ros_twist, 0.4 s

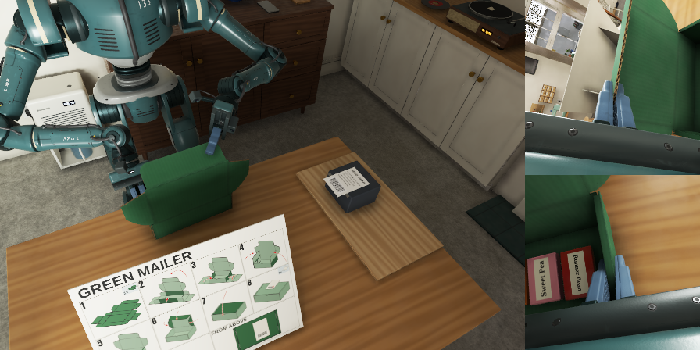R 507 -117 870, 62 3 -78, 5 -100 0, 9. L 558 77 1056, 75 -61 -27, -35 -2 -94, 2. Base. Camera 1191 -116 1688, -59 32 -74, 45 89 4

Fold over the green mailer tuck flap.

right_twist: {linear: {x: -0.001, y: 0.000, z: 0.001}, angular: {x: 0.00, y: -0.01, z: -0.01}}
right_gripper: {position: 0.030}
left_twist: {linear: {x: 0.001, y: 0.000, z: 0.001}, angular: {x: -0.01, y: -0.01, z: 0.00}}
left_gripper: {position: 0.034}
cmd_vel: {linear: {x: 0.000, y: 0.000}, angular: {z: 0.000}}
